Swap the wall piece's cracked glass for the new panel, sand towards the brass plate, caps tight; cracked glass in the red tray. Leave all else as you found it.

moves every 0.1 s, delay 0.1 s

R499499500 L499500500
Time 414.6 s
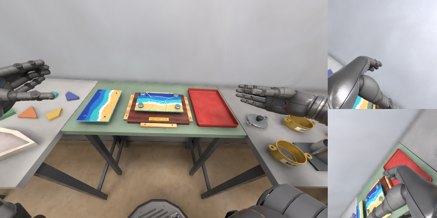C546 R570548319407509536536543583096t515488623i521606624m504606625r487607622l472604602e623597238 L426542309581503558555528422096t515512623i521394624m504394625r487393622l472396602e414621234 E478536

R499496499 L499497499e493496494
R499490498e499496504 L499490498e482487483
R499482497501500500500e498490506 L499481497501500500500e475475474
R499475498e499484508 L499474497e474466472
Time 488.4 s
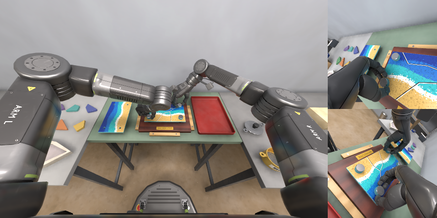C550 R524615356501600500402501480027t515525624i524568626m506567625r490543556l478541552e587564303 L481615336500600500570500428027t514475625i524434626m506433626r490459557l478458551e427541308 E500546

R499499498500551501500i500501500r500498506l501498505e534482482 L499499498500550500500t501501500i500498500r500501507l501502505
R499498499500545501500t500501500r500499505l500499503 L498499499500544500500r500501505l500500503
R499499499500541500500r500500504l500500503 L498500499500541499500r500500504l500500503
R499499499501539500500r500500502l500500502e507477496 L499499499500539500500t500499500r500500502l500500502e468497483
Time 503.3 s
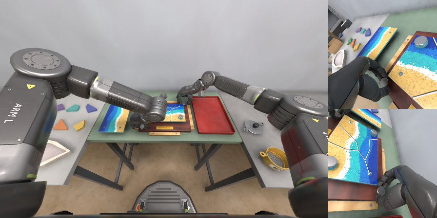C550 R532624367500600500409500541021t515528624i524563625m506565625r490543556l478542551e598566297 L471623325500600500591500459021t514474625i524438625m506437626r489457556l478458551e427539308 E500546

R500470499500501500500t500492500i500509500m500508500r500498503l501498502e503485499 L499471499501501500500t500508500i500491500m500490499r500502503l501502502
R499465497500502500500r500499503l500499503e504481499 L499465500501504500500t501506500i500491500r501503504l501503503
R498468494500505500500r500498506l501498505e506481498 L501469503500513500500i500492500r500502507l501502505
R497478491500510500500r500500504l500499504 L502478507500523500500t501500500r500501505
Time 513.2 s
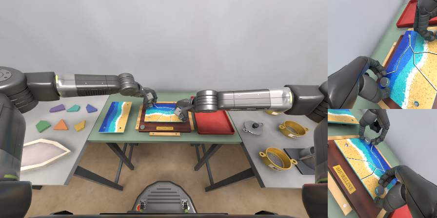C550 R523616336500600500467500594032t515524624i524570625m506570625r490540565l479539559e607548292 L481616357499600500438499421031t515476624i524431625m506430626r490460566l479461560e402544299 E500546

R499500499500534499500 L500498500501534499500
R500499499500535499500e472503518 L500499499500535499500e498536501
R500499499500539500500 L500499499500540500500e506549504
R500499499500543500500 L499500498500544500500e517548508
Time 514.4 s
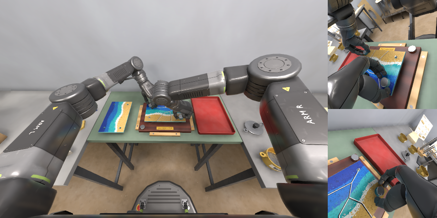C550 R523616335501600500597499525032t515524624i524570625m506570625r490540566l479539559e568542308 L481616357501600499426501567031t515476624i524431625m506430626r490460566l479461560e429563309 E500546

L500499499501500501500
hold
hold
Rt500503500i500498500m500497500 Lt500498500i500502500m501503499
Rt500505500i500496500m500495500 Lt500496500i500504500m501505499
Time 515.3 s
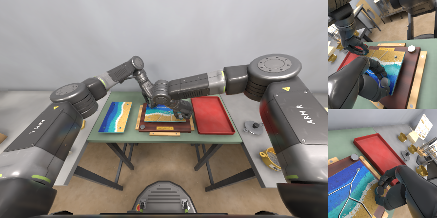C550 R523616335500600500597500526022t515528625i524566625m506565625r490540566l479539559e568542308 L481616357500600500426500567023t515472624i524435625m506435625r490460566l479461560e430563309 E500546

R501499499501490500500i500495500m500499500 L500499499500490500500t500501500i500504500m500499500
R501499499501481500500t500505499i500499500m500498499 L500499499500481500500t500497499i499501499m500501499e477500495
R500499499500466500500t501514497i499498499m500496498r500500498l500501499 L500499499500467500500t501490498i499504499m500504498r500500498l500500498
R500499499500454500500t501519495i499496498m500494497r500500497l501500497 L499499499501453500500t501484495i498506498m499507497r500500497l501500497
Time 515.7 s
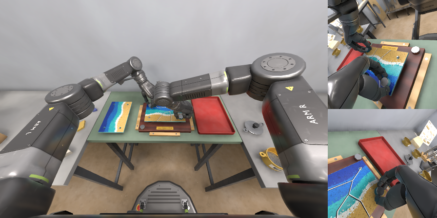C550 R523616335500600500592500538020t515527625i524563626m506562626r490540566l479539559e570541308 L481616357499600500418500557021t515472624i524437625m506436625r490460566l479461560e425563308 E500546

R500499499500447500500t501518495i499494498m500493497e534486488 L500499499501446500500t502483495i498508498m499508497e447497479
R501499499500447500500t501519494i499493498r500500497l501500497 L500498499501446499500r500500497l501499497
R501498500500451501500t501518494m500492497r500500497l500500497e538490483 L501498499500451499500t503486496i499509497m500508497r500500497e467480484
R501499500500456501500 L501498499500456499500l500500498
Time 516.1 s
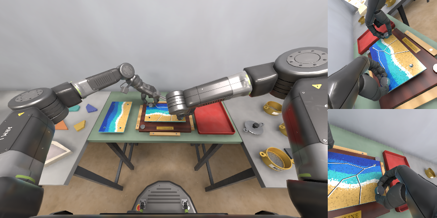C550 R523616336501600500549500587017t516530624i524563625m506562625r490540562l479539556e582537304 L481616357499600500400499494017t514469624i524437625m506437625r490460563l479461557e406562302 E500546

R500498500500460501500r500500497l500500498 L501498499501460499500r500500497l500500498
R500499500500463500500e530497483 L501498499501462499500e494475496
R500498500500464500500t500517495r500501497l500501498 L501498499500463499500r500499497l500499498
R500498499500464501500 L500499499500464500500e506480503
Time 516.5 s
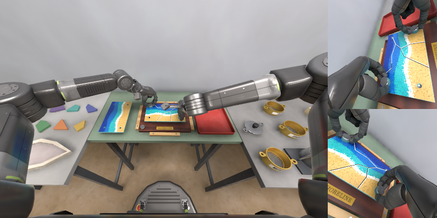C550 R523616336501600500494500600017t516531624i524563625m506562625r491540559l479539553e596535298 L481616357499600500419500441017t514469624i524438625m506437625r490460559l479460554e399553298 E500546

R500499499500462501500e519494485 L500499499500462500500
R500499499500458501500r499501499l500501499 L500498499500458500500r499499498l500499498
R500499498500459501500e500475491 L500498500500458499500
R500499499500466501500 L500498500501465500500
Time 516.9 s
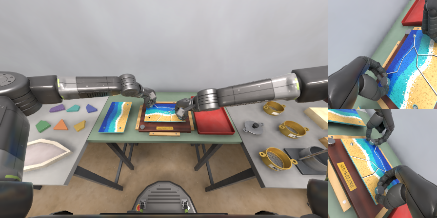C550 R523616336501600499445501584017t516531624i524563625m506562625r490541557l479540552e603532292 L480616357500600500458500409017t514469624i524437625m506437625r490459557l479459552e402548300 E500546

R499498499501474500500r500501499l500501499e489482500 L500498500501473500500
R499498500501478500500e502503500 L500498500500477500500t503484495i498507498m500506498r500498499
R499499499500478500500e514525500 L500499500500477500500
R499499499500475500500e519544501 L500499500500475501500
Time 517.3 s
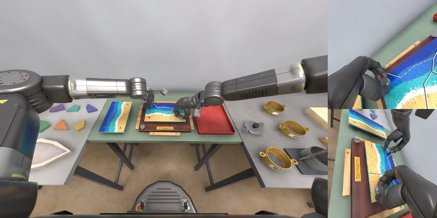C550 R523616336501600500417500556017t515531624i524563625m506562625r490542556l478541551e601526291 L481616357500600500497500400017t514470624i524438625m506438625r490458556l478458551e408548303 E500546

R499499499500469500500e519556501 L500499500499470501500e513501506
R499498499500464501500e511559503 L500499500499464500500e531503512
R499499499500459501500 L500499500500458500500
R499499498500452500500 L500499500500452501500
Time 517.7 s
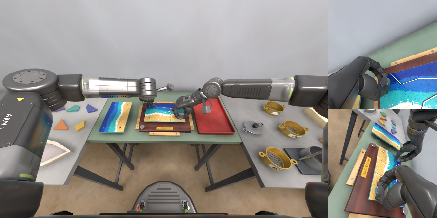C550 R523616336501600500402501520017t515531625i524563625m506562625r490542556l478542551e607545291 L480616357501600500536500407017t514470624i524438625m506437625r490457556l478458551e416549307 E500546

R499498498500454500500 L499499499499454500500e540508510
R499498498500470501500 L499499499499470500500t505484495
hold
Rt500515495m499493497r500501500
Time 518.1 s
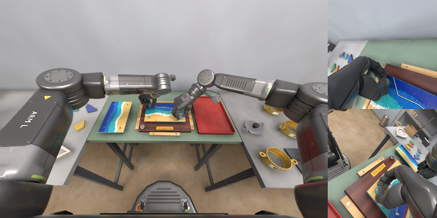C550 R523616335500600500406500466017t515531624i524563625m506562625r490542556l478542551e601554296 L481616357500600500579500439017t513470624i524438625m506437625r490457556l478458551e430551310 E500546

Rt500512496i499495498m500494498
Rm500495498 Lt504486496i499506498m500506498
R499499499500502499500t500505499i500498499m500498499 L499499499499501500500t502494498i500503499m500502499
R499499499500504499500t501500500i500501500m500501500r500499500 L499498499499503500500t500501500i500499500m500499500
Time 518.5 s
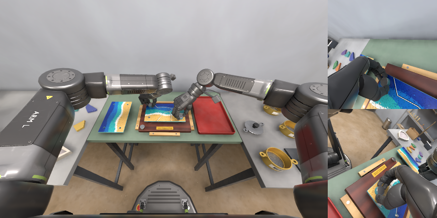C550 R523616336499600500407500464018t514530624i524563625m506563626r490543556l478542551e601555296 L481616357500600501580500440018t514470624i524438625m506437625r490457556l478458551e430551310 E500546

R500499499500510500500t500499500i500501500 L499498499500509500500t500501500i500499500
R500499499500517500500t501499500i500502500m500502500 L500499499500517500500t500502500i500498500m500498500
R500499499500528499500t500499500i500503500m500502500e516489488 L499499499500529500500t500502500i500498500m500498500
R500499499500540499500t500496500i500505501m500505500e517477486 L499499498499540500500t500504500i500495500m500495500
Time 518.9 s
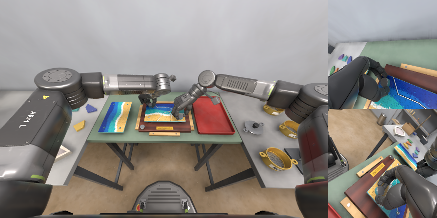C550 R523616335500600500403500476021t514528625i524565625m506564626r490542556l478542550e603554295 L481616357500600501572501431022t514472624i524436625m506436625r490457556l478458551e428551309 E500546

R500498499501543500500t500495500i500505501m500505500r500499502l500499503 L499499498500543500500m500495500r500501502l501502503
R499498498501538500500i500503500r500498506l501497504e507469491 L499500498500538500500t501502500i500496500r500502506l501502505
R499499499500533500500r500499505l501498506 L499499499500533499500t501501500r500502504l500501504
R499499499500531500500l500499503 L499499500500531499500r500502506l500501502
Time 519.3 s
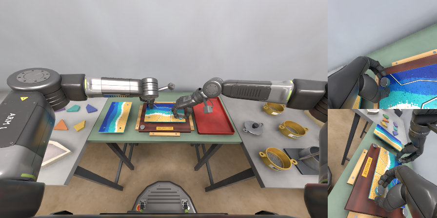C550 R523616336501600500404501528031t514524625i524570626m506569626r490541558l478540553e608545290 L481616357499600500528501404030t514476624i524431625m506430625r490458558l479460553e415549306 E500546

R499499498500531500500r500500502l500500502e501494498 L499499499500531499500r500501505l500500502e476498489
R499499498500532500500r500500502l500500502e505515499 L499499499500532500500e487497493
R500499499500534500500l501499502e507530500 L500498499500533500500
R500498500501535500500r500500502l501500502 L500498499500534500500r500500502l500500502
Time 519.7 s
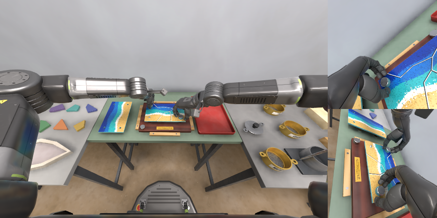C550 R523616335501600499424501565032t515523625i524570625m506570626r490540562l478539557e609541289 L481616357499600500485500401031t515476624i524430625m506430625r490460564l478461557e406548302 E500546

R500499500501537500500r500500502l500500502 L499500498500535499500r500500501e487495492
R499498501501538500500 L499499499500537499500
R499499500500538500500r500500502 L499498500500537499500l501500501
R499499499500537500500 L499499500500536500500l501500501
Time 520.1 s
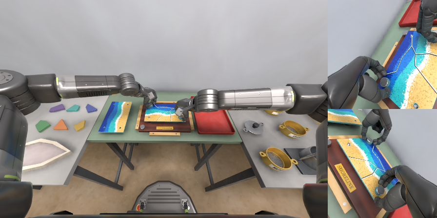C550 R523616336500600500463500593032t515523625i524570625m506570626r490541565l478539559e607548292 L481616357500600500442500419031t515476624i524430625m506430625r490460566l478461558e401546299 E500546

R499499499500536500500e473503518 L500499500500536500500e498524500
R500500499500536499500 L500499499500537500500e502538502
R500499499500540499500 L500499499500541500500e511548505
R499499499500545499500 L499500499500545500500
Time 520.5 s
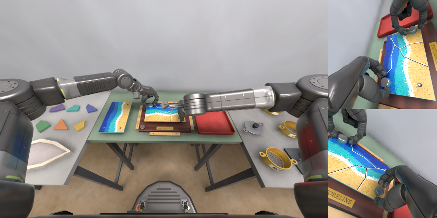C550 R523616336500600500512500599032t515523625i524570625m506570626r490540566l478539559e597550299 L481616357499600500410499456031t515476624i524430625m506430625r490460566l479461559e400555299 E500546

R499499499500550499500e457503519 L499499499500550500500
R500500498499553499500e452488517 L501499499500554500500
R501499498499556499500e450470513 L502499499501557500500
R501498499500555499500e451469509 L502499498500556500500
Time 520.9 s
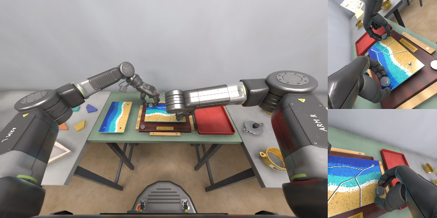C550 R523616336500600500570500572032t515523625i524570625m506570626r490540566l478539559e581550306 L481616357500600500402500520031t515476624i524430625m506430625r490460566l479461559e412565304 E500546

R500498499500540499500e468479504 L501498498500540500500
R500498499500519500500
hold
hold
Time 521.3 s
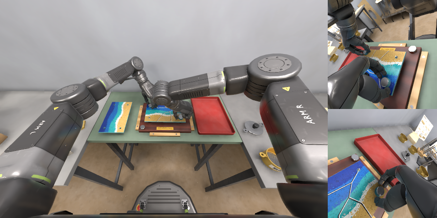C550 R523616336500600500597500525032t515523625i524570625m506570626r490540566l478539559e568542308 L481616357501600499426501568031t515476624i524430625m506430625r490460566l479461559e430564309 E500546

hold
Rt500505500i500496500m500495500 Lt500496500i500504500m500504500
Rt500506500m500494500 Lm500505500
Ri500496500 Lt500496500i500504500
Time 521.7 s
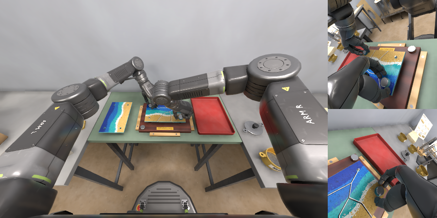C550 R523616336500600500597500525030t515524625i524569625m506569626r490540566l478539559e568542309 L481616357500600500426500568030t515476624i524431625m506431625r490460566l479461559e430564309 E500546

R500499498500499500500t500505500i500495500m500494500 Lt500496500i500504500m500505500
R500499498500498500500t500500499m500494499 L500498499500499500500i500504500m500505500
R501499499500496500500i500495500m500497499 L500498499500497500500t500501500i500504500m500505500
R501499499500490500500t501506499i499499500 L500499499501490500500t500499500i499500500m500501500
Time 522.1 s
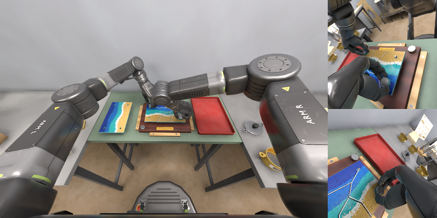C550 R523616335500600500597500526020t515529625i524564625m506563626r490540566l478539559e568542308 L481616357500600500426500567021t515472624i524436625m506436625r490460566l479461559e430564309 E500546

R500499499500481500500t501514497i499497499m500496498r500500498l501501498 L500499498501481500500t501492498i499503499m500503498r500500499l500500499
R499499499500466500500t502520495i499495498m500493497r500500497 L499499499501466500500t501485496i499505498m500505497r500500497l500500497
R500499499500454500500t501519494i499493497l501501497e527486492 L499499499500453500500t502482495i499508498m500507497e448502483
R501499499500447501500i499492498m500492497r500500497 L500499499500446500500r500500497
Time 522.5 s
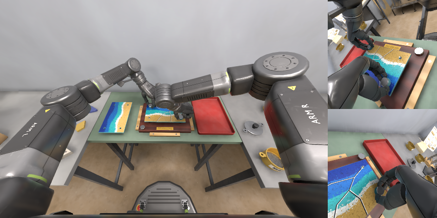C550 R523617335500600500587500550018t515530624i524563625m506562625r490541565l479539558e572540308 L481616357499600501412499547019t514470624i524437625m506437625r490460565l479461558e421565307 E500546

R501498500500446501500r500500497l500500498e539488485 L500498498500446499500i499509498m500508497r500500497l501499498e454490480
R501498500500450501500l500500498 L501498498500450499500l501499498e465482483
R500499500501456500500r499500497l500500498 L501499498501455499500i498509497r500500497l501499498
R500499499501460500500 L501499499501459499500r500500497l500500498
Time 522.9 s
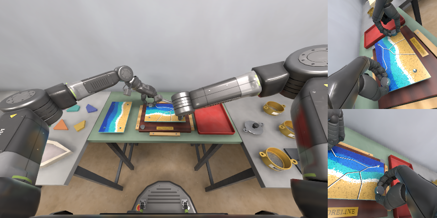C550 R523616336500600499533501594017t516531624i524563626m506562625r491540561l479540555e586535302 L481616357499600500403499478017t514469624i524437626m506437625r490460561l479460555e403561300 E500546

R500499499500461500500r500500497l500501498e531498483 L501499499501461499500e492477496
R500499499500463501500 L500499499500463500500t504484495r500499497l500500498
R500499499500463501500e523495484 L500499498500463500500e505482503
R500499499500460501500t500517495i498492497r500501498l500501498 L500499499500460500500
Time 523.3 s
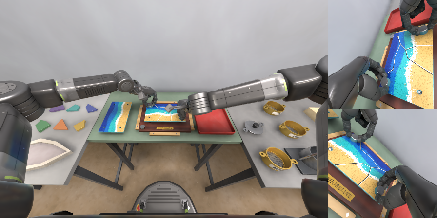C550 R523616336501600500480500598017t515531624i524563626m506562625r490540558l478541553e598534296 L481616357500600500428500431017t514470624i524437625m507438625r490460558l479460553e399552298 E500546

R499499498499457500500e509482488 L500499499500457500500r500499499l500499499
R499499498499460501500e496474493 L501499499501459500500
R499499498500468501500m500491496r499501499 L500499499501467500500
R500498499501476501500e492485499 L500499499501475500500t504484495r499499499
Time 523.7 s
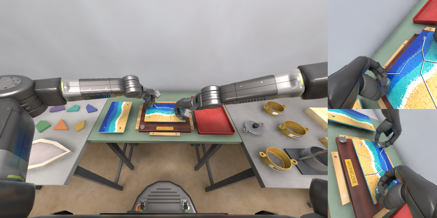C550 R523616335501600499432501573017t514531624i524563625m506562626r490541556l478542551e602528291 L481616357500600500474500403017t514470624i524437625m506438625r490458557l478459551e403551300 E500546

R499499499501479500500e504507500 L500499499500478501500
R499499499500479500500 L501499499500478501500
R499499499500476500500e522546500 L501499500500476501500
R499498499500470500500e520557501 L501499500500471500500e513501506
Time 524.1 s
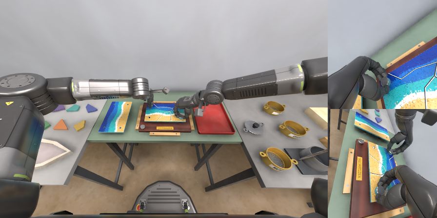C550 R523616336500600500413500549017t514530624i523563625m506562625r490542556l478542551e603528291 L481616357500600501506501400017t515470624i524437625m506438625r490458556l478459551e409551303 E500546

R499498498500464501500e512560503 L500499499500465500500
R500498498500458501500 L500499500499458500500e538503513
R500499498500451501500 L500499500499451501500
R499498498500454500500 L500499499500454501500
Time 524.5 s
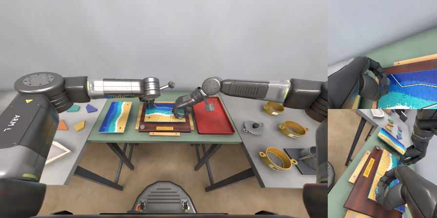C550 R523616336500600500400500506017t514531624i523563625m506562625r490542556l478542551e607549292 L480616357500600500549500413017t515470624i523438625m506438625r490458556l478459551e419552307 E500546

R499498498500471501500 L500499499500471501500
hold
hold
hold
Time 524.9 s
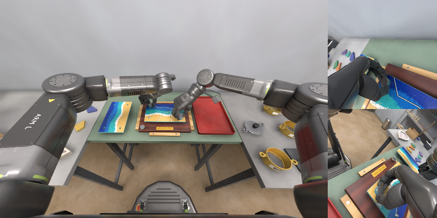C550 R523616335499600500407499464017t514531624i523563625m506562625r490542556l478542551e601555296 L480616357500600500581500441017t514470624i523438625m506438625r490458556l478459551e430555310 E500546

R499499499500500500500t503517495r500501500 L500499499
hold
hold
hold
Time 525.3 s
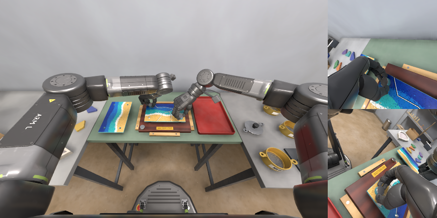C550 R523616336499600500407499464017t514530624i523563625m506562625r490543556l478542551e600555297 L480616357500600500581501441017t514470624i523438625m506438625r490458556l478459551e430555310 E500546

R499499499500500500500
hold
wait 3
R499498498501502499500t501510498i500496499m500495499 L500499499500502500500t503490498i500504499m500504499
R500498498501505498500t500501500i500499500m500499500 L500499499500505500500t500499500i500501500m500501500
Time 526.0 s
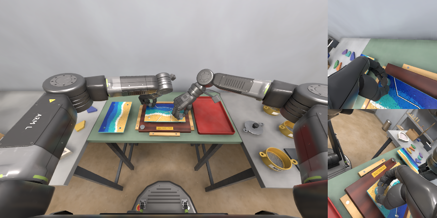C550 R523616336498600499407498464017t514530624i523563625m506562625r490543556l478542551e600555297 L480616357500600500581501441017t515470624i523438625m506438625r490458556l478459551e430555310 E500546

R500498498501512498500t500499500i500501500m500501500 L500499499500511500500t500501500i500499500m500499500
R500499498500520499500t500499500i499502500m500502500 L500499499499519500500t500502500i499498500m500499500
R500499499500532500500t501499500i500503500m500502500 L500499499499532500500t500502500i500498500m500498500
R500499499500543500500t501498500i500503500m500503500e518477485 L500499499500543500500t500502500i500497500m500498500e464492490
